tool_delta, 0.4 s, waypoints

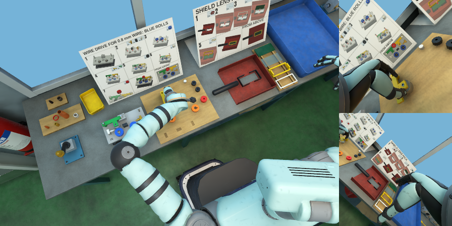R 544 619 334, 0 100 0, -42 0 91, 81, tips 13 -10 103, 18 89 104, 3 89 105. L 2 908 368, 1 100 0, 44 0 -90, 22, tips 13 -15 104, 13 -63 106, 6 -37 62. Base. Camera 966, 0 95 31, 100 0 0

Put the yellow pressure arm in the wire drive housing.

R500500500 L498502533500499500499t500499500i500500500m500500500 B500500500
